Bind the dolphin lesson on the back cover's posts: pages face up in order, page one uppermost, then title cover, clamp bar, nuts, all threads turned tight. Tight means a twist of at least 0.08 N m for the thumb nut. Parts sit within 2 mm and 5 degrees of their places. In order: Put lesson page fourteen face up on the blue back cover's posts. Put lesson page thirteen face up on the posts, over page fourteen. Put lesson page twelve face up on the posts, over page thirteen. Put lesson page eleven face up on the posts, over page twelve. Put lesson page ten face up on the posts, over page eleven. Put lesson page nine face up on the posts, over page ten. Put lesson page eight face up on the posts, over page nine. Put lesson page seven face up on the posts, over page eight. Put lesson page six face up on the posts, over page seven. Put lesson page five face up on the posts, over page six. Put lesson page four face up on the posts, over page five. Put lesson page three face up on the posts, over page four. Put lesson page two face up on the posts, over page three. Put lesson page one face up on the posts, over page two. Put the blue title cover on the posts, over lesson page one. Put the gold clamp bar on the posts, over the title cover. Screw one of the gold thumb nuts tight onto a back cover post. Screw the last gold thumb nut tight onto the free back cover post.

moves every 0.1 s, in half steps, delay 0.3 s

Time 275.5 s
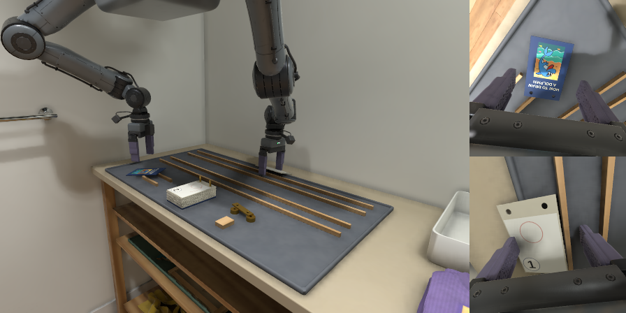C515 R534587507496600497429495430094e522498429 L413572502500600500522500598094e351475461

hold
R497502497
R493502495
R492502493
R491502490
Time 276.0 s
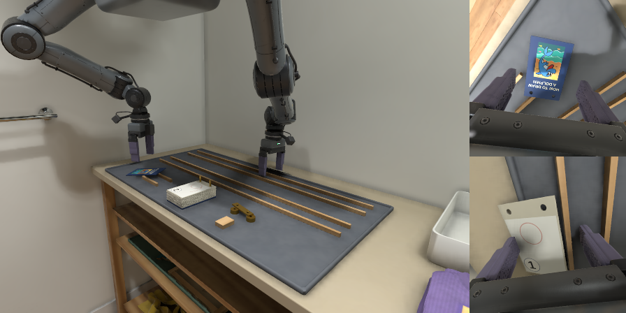C515 R534588507497600497429495430094e522498429 L414572502500600500522500598094e351475461

R491502490
R491502490
hold
hold
